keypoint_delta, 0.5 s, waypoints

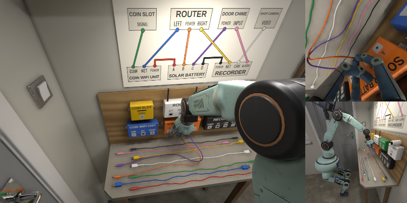R 145 553 504, -3 95 30, -13 -30 95, 13, tips 0 28 102, 7 2 145, -7 3 145. Base. Head -8 34. Camera 1428, 0 56 83, 100 0 0

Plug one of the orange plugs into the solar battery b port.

R500499499503505483498495516t500500499i511507500m489507500 B500500500 E500501
